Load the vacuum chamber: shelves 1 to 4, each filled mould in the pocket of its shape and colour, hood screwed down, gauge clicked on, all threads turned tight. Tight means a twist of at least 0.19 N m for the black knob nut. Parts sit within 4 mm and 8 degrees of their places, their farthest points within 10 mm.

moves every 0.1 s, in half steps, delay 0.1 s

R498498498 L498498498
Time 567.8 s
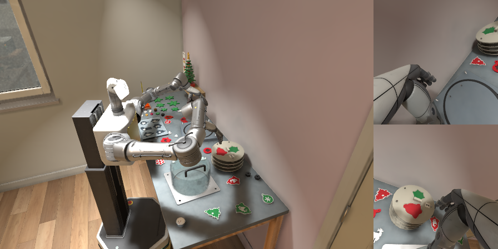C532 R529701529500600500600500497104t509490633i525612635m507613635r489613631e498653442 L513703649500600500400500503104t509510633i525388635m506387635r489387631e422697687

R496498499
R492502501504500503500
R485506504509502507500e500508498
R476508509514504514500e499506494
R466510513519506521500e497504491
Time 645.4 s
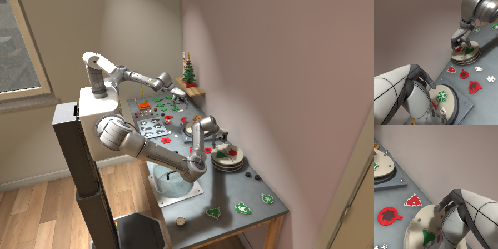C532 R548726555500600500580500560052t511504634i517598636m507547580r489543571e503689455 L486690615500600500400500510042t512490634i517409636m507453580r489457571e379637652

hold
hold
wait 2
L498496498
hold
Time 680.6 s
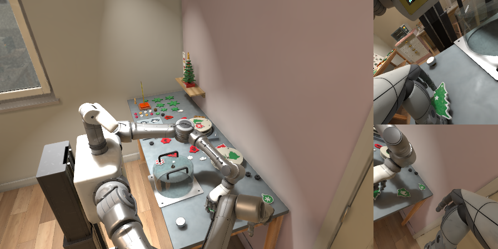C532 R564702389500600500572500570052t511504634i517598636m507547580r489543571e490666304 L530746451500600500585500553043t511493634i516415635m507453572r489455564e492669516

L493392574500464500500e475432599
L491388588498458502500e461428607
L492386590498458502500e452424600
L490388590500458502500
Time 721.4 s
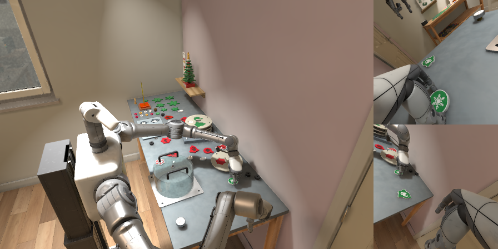C532 R563702392500600500572500570044t512509634i516592636m507547580r489544571e490669307 L563756501500600498485502599035t513486634i516417635m507452572r489455564e478689543

hold
Lt500501500
Lt500501500i500499500
Lt500503500i500497500
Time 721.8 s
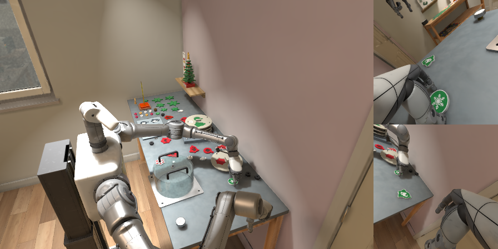C532 R563702392500600500572500570044t512509634i516592636m507547580r489544571e490669307 L563756501500600498484502599037t512487634i516416635m507452572r489455564e478689543

Lt499505500i500493500m500500502r500501502
Lt499503500m500501505r500501505
Lt500501500m500501506r500501506
Lt500499500i500498500m500501505r500500505
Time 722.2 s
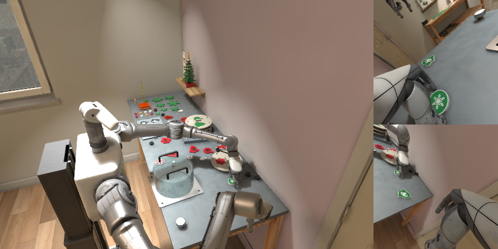C532 R563702392500600500572500570044t512509634i516592636m507547580r489544571e490669307 L563756501500600498484502599043t512491634i516410635m507453575r489456567e478689543

Lm500500503
Lm500500502
Lr500500501
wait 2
L496484501
L496466501
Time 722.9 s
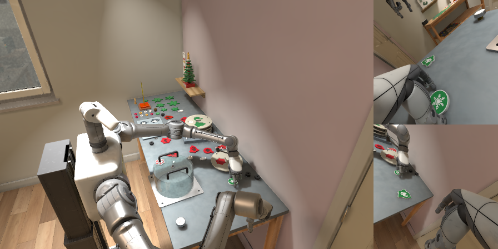C532 R563702392500600500572500570044t512509634i516592636m507547580r489544571e490669307 L563756501500600498484502599043t512490634i516409635m507453580r489456571e478689543

L498434502
L496406499
L496380499e501440520
L496370501e504432517
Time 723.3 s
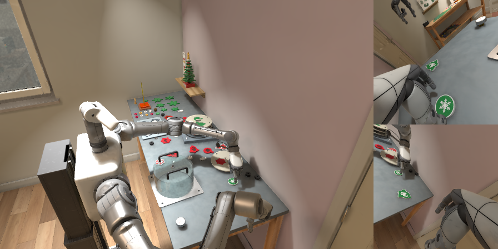C532 R563702392500600500572500570044t512509634i516592636m507547580r489544571e490669307 L563745501500600498484502599043t512490634i516409635m507453580r489456571e477684547

L498364502e507426509
L498364502e506432503
L496374501e509434497
L496390501
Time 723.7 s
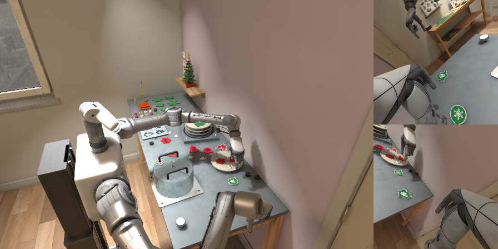C532 R563702392500600500572500570044t512509634i516592636m507547580r489544571e490669307 L563718502501600498484502599043t512490634i516409635m507453580r489456571e478670551

L496420499
L496448499
L498476502
hold
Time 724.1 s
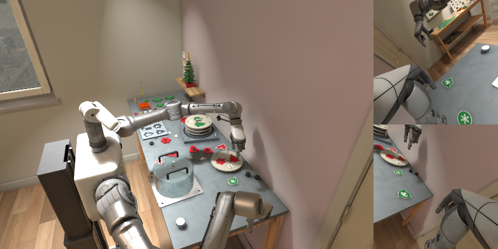C532 R563702392500600500572500570044t512509634i516592636m507547580r489544571e490669307 L562701501500600498484502599043t512490634i516409635m507453580r489456571e478661551

hold
hold
hold
L493498507500498500500
L488498523500490500500
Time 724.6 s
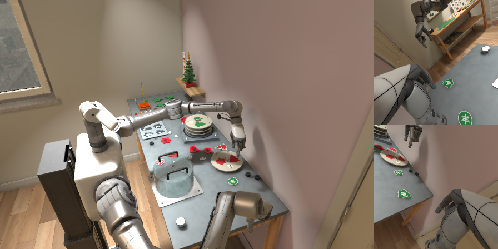C532 R563702392500600500572500570044t512509634i516592636m507547580r489544571e490669307 L563700502500600498484502599043t512490634i516409635m507453580r489456571e478660550

L481498546500480502500
L471498570501470504500e457516554
Re505508505 L458498591501462506500e443522568
L445496607501452506500e425524580
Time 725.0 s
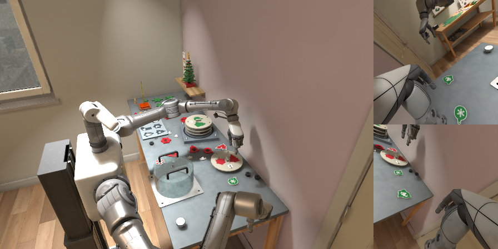C532 R563702392500600500572500570044t512509634i516592636m507547580r489544571e490669307 L558700512498600499469500595043t512490634i516409635m507453580r489456571e469663562

Re504498503 L432492615501446506500e406518587
L417490617501440506500e387516588
L404484615501436504500e370510585
L393482605502436502500e361502576
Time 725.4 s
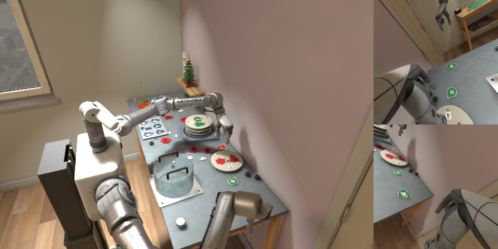C532 R563702392500600500572500570044t512509634i516592636m507547580r489544571e490668306 L544698535495600498434498575043t512490634i516409635m507453580r489456571e446665581

L385478592502438500500e355484565
L384478571502442498500e357476551
L387474551502446498500e367470534
L394476530502454498500e382462520
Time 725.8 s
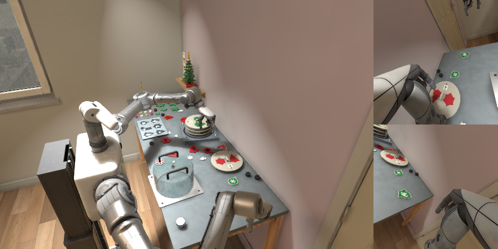C532 R563702392500600500572500570044t512509634i516592636m507547580r489544571e490668307 L524695551497600498411498545043t512490634i516409635m507453580r489456571e422663590

L405480514502462498500e395458510
L418484504502468498500e415464503
L434488498502476498500
L452492495502484500500
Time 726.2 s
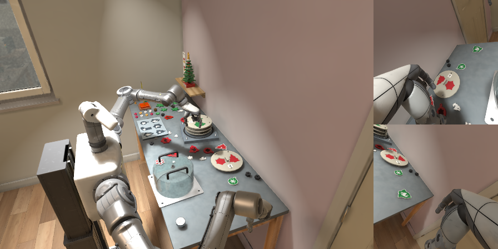C532 R563702392500600500572500570044t512509634i516592636m507547580r489544571e491668307 L503690555500600500401500515043t512490634i516409635m507453580r489456571e395652593

L470496495500492500500
hold
L496500497
hold
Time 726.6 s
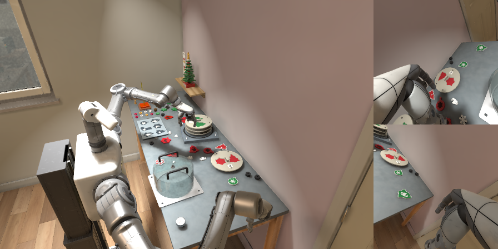C532 R563702392500600500572500570044t512509634i516592636m507547580r489544571e491668307 L498690555500600500400500510043t512490634i516409635m507453580r489456571e391650592

hold
hold
R498490498e504496503 L498490500e506496501
R498474498e504480503 L498474500e506480501
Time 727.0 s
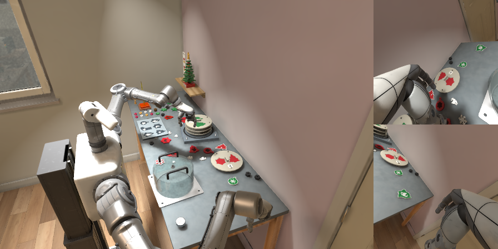C532 R563702392500600500572500570044t512509634i516592636m507547580r489544571e491668307 L498689555500600500401500510043t512490634i516409635m507453580r489456571e392650592

R498456500e504462503 L498456500e506462501
R496446499e504452503 L496446499e504454501
R496444499e504452503 L496444499e506452501
R498450500e504456503 L498450500e506456501
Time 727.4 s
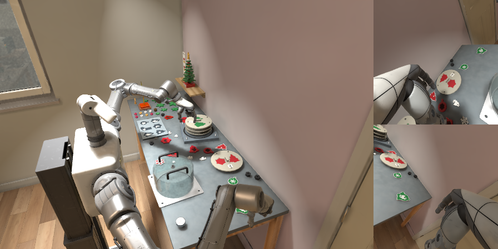C532 R563692392500600500572500570044t512509634i516592636m507547580r489544571e491659307 L498679555500600500401500510043t512490634i516409635m507453580r489456571e392640592

R498464500e504466503 L498464500e506464501
Re504482503
Re504498503 Le504498501
hold
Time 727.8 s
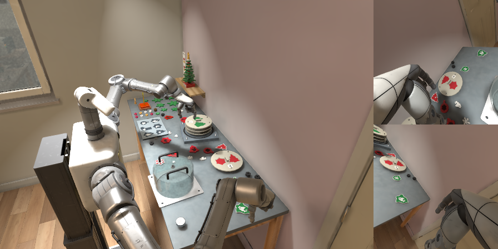C532 R563688392500600500572500570044t512509634i516592636m507547580r489544571e490653307 L498675554500600500401500510043t512490634i516409635m507453580r489456571e392636593

hold
hold
hold
B500504500
B501512500
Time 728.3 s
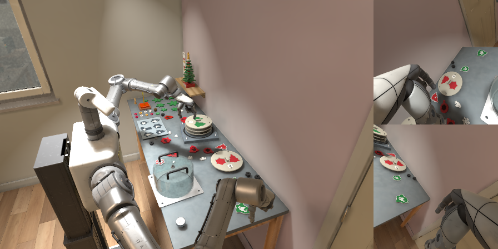C532 R563687392500600500572500570044t512509634i516592636m507547580r489544571e490654307 L498675555500600500401500510043t512490634i516409635m507453580r489456571e392635592

L497498504 B502523500
B503532500
B504541500
L495500505 B504548500
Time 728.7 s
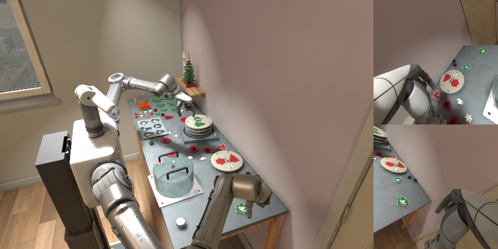C532 R561688399500600500572500570044t512509634i516592636m507547580r489544571e489654314 L497675562500600500401500510043t512490634i516409635m507453580r489456571e389635600

B505555500
B505561500
B506566500
B506570500
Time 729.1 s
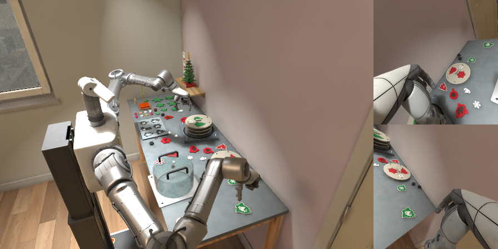C532 R556687421500600500572500570044t512509634i516592636m507547580r489544571e483654335 L491675583500600500401500510043t512490634i516409635m507453580r489456571e384635621

B506573500
B506575500
B506574500
B506573501
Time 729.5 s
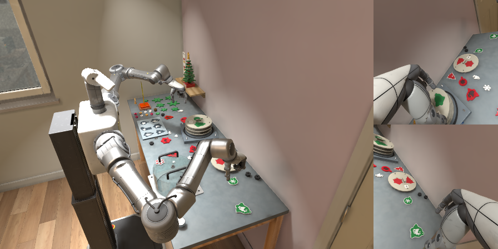C532 R548687450500600500572500570044t512509634i516592636m507547580r489544571e476654364 L484675612500600500401500510043t512490634i516409635m507453580r489456571e377635650

R498498498 B506570501
B506567500
B506562500
B505556500
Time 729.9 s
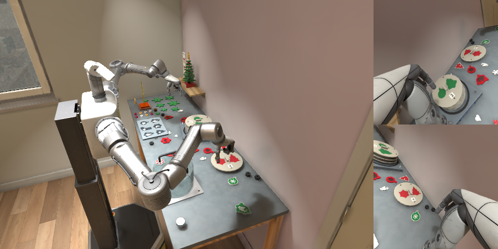C532 R541687478500600500571500570044t512509634i516592636m507547580r489544571e469654392 L476675641500600500401500510043t512490634i516409635m507453580r489456571e369635678

B504549500
B504542500
B503533500
B502524500
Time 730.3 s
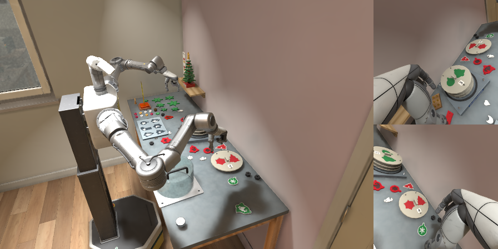C532 R536687499500600500571500570044t512509634i516592636m507547580r489544571e463654412 L471675661500600500401500510043t512490634i516409635m507453580r489456571e364635698

B501514500
hold
hold
hold
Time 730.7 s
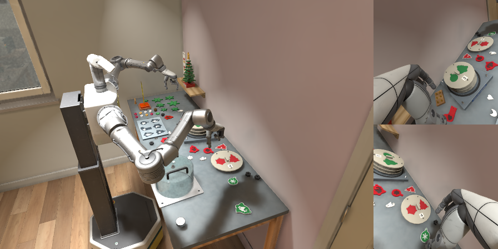C532 R534687505500600500571500570044t512509634i516592636m507547580r489544571e462654419 L469675668500600500401500510043t512490634i516409635m507453580r489456571e363635705

hold
hold
hold
R493498505
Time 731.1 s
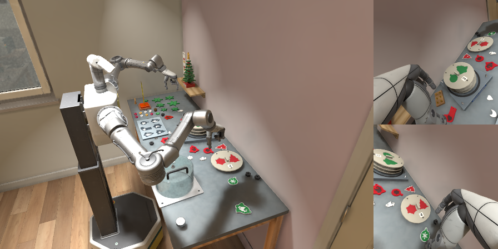C532 R534687505500600500571500570044t512509634i516592636m507547580r489544571e462654419 L469675667500600500401500510043t512490634i516409635m507453580r489456571e363635705

R483500518e506484503
R468504536498500498500e508464503
R452506547e507454505
R444508548500500500500e505454505
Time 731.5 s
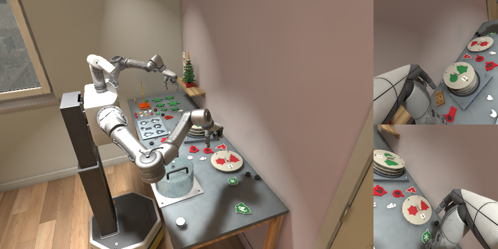C532 R530688510501600499572500570044t512509634i516592636m507547580r489544571e463648419 L469675667500600500401500510043t512490634i516409635m507453580r489456571e363636705

R450508535504500503500e500458502
R469506518e500476502
Re500494500
hold
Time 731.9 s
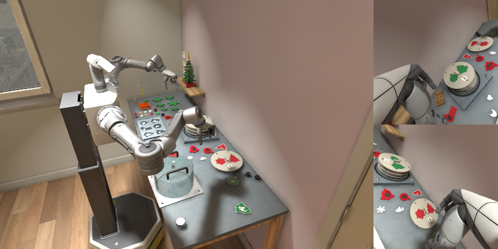C532 R522689516500600500572500570044t512509634i516592636m507547580r489544571e462642419 L469675667500600500401500510043t512490634i516409635m507453580r489456571e363635705

hold
hold
R496498499 B497501500
B487504501
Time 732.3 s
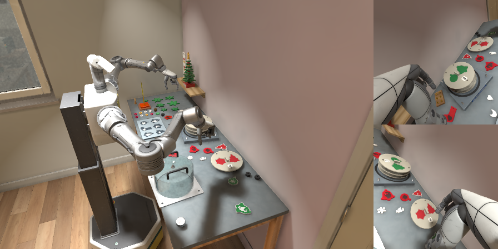C532 R522690516500600500572500570044t512509634i516592636m507547580r489544571e462642419 L469675667500600500401500510043t512490634i516409635m507453580r489456571e362635705

B475508501
B471509501
B479507501
hold
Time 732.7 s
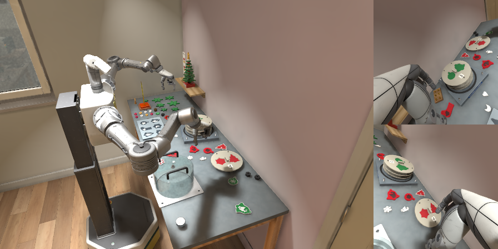C532 R514690516500600500571500570044t512509634i516592636m507547580r489544571e453641419 L461675667500600500401500510043t512490634i516409635m507453580r489456571e353635704

hold
hold
hold
hold
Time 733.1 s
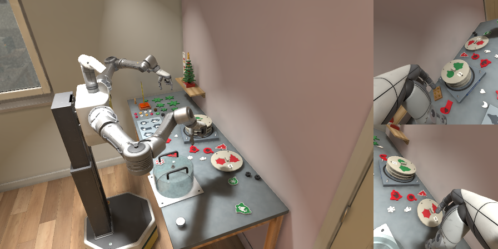C532 R513690517500600500571500570044t512509634i516592636m507547580r489544571e452642420 L459675668500600500400500510043t512490634i516409635m507453580r489456571e352636705

hold
hold
hold
hold
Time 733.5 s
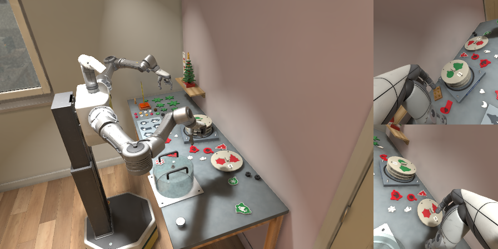C532 R511689516500600500571500570044t512509634i516592636m507547580r489544571e452642419 L458675667500600500400500510043t512490634i516409635m507453580r489456571e352635704

hold
hold
R494506497e502512502 L494506499e504512501
R496524499e504530503 L496524499e504530501
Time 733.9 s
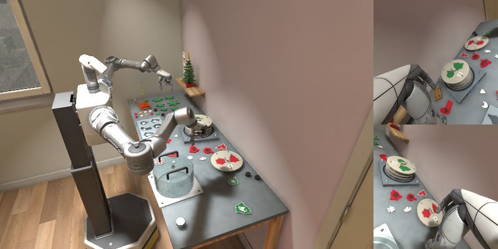C532 R512690516500600500571500570044t512509634i516592636m507547580r489544571e452642419 L459675667500600500400500510043t512490634i516409635m507453580r489456571e352635704

R498542500e504548503 L498542500e506548501
R500550500e504554503 L500552500e504552501
R500552500e504554503 L500552500e504552501
R498546500e504550503 L496546497e504550501
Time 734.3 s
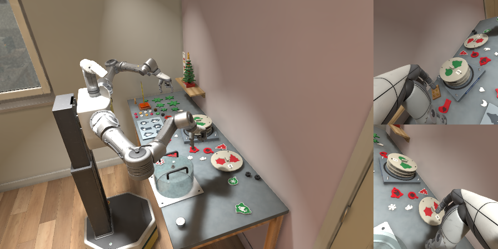C532 R512699516500600500571500570044t512509634i516592636m507547580r489544571e452652419 L459684667500600500400500510043t512490634i516409635m507453580r489456571e352645704

R496532499e504542503 L496532497e504544501
L496514499
hold
R498498498
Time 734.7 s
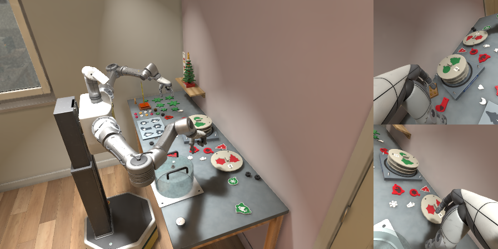C532 R512704516500600500571500570044t512509634i516592636m507547580r489544571e452656419 L458690667500600500400500510043t512490634i516409635m507453580r489456571e351650704

hold
hold
R510506498500494500500t500499500
R526514492500486500500t500504500i500495500m500500498r500500498
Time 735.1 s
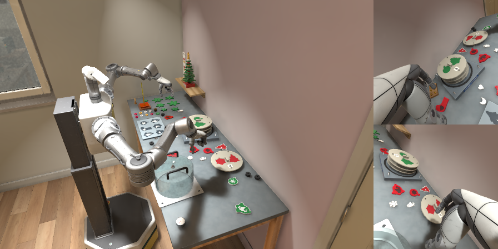C532 R512705516500600500571500570044t512509634i516592636m507547580r489544571e452657419 L458690667500600500400500510043t512490634i516409635m507453580r489456571e351650704

R551528486500474500500t500500499i500500499m500500501r500499500
R572540479500462500500t500502500i500497500m499500500r500500499
R593554472500452500500t500498500i500503500m500500501r500500501
R604564469500448498500
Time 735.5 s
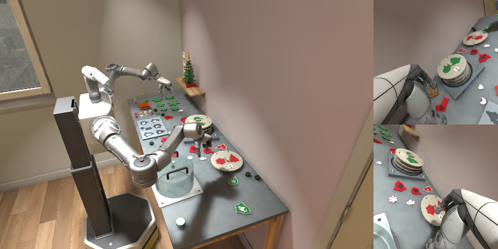C532 R524711513499600500555500584042t512511634i516590635m506547580r489543570e458663423 L458690667500600500400500510043t512490634i516409635m507453580r489456571e351650704

R602576471500448498500
R595582474498450498500
R591588473498452498500
R591588473498452498500
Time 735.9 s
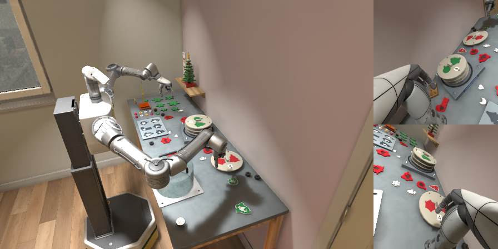C532 R542725508499600500526500597044t512509634i516592636m507547580r489543571e467673433 L458690667500600500400500510043t512490634i516409635m507453580r489456571e351650704

R583580474498456498500
R572570479498462498500
R551550486498472498500
R530530490496482497500
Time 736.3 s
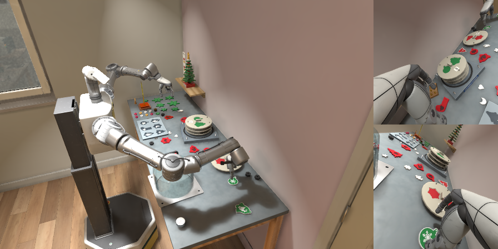C532 R559742503499600501495499600044t512509634i516592636m507547580r489543571e481684456 L459690667500600500400500510043t512490634i516409635m507453580r489456571e351650704

R513510492
R503500494496498497500
hold
hold
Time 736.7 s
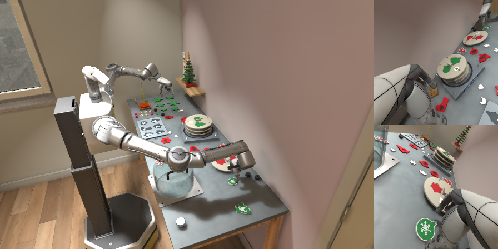C532 R564746502499600500487499599044t512509634i516592636m507547580r489544571e486684467 L458690667500600500400500510043t512490634i516409635m507453580r489456571e351650704

R496512499500506498500
R494526501500510498500
R494536499502512498500
R496536499502510498500i500499500
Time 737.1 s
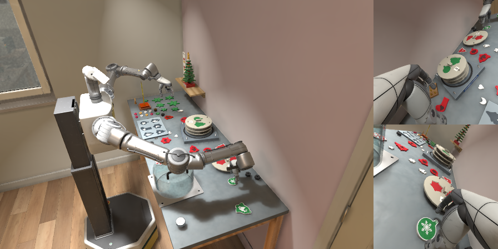C532 R564749502500600500490500600044t512509634i516592636m507547580r489544571e485686465 L458690667500600500400500510043t512490634i516409635m507453580r489456571e351650704

R496534499t500503500i500495500
R496524499
R498512500i500495500
Rt500502500i500495500
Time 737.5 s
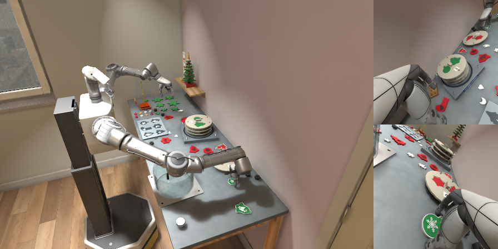C532 R563756502501600501494499600040t512511634i516588636m507547580r489544571e484690465 L458690667500600500400500510043t512490634i516409635m507453580r489456571e351650704

R496500499t500502500i500495500
Ri500495500
Rt500503500i500495500
Ri500495500
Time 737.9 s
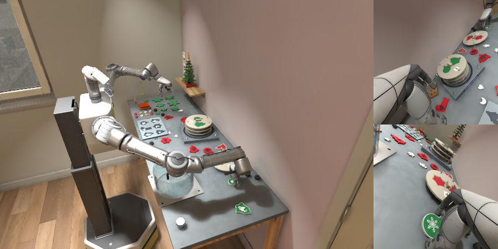C532 R563756502501600501494499600037t512512634i516584636m507547580r489544571e484690465 L458690667500600500400500510043t512490634i516409635m507453580r489456571e351650704

Rt500503500i500494500
Rt500502500i501496500
Rt500505500i501494499m500500497r500500497
Rt500505500
Rt500507500i500493499m500500496r500500497
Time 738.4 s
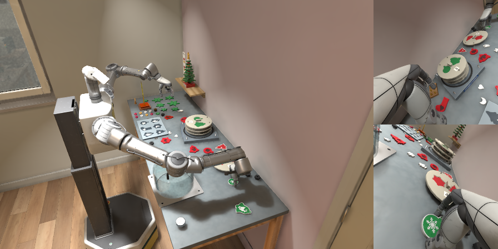C532 R563756502501600501494499600035t512513634i516581636m507547578r489544570e484690465 L458690667500600500400500510043t512490634i516409635m507453580r489456571e351650704

Rt500506499m500500497r500500497
Rt500506499m500500497r500500497
R496488499t500506499i501494499m500500497r500501497
R496472501
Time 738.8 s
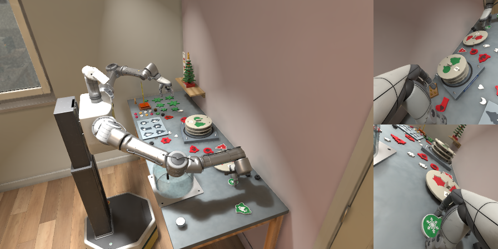C532 R563756502501600501494499600035t512513634i516581635m507547574r489544566e484690465 L458690667500600500400500510043t512490634i516409635m507453580r489456571e351650704

R494450513498504500500
R487436534498508500500e496472471
R473438571498516500500
R462446601500522500500
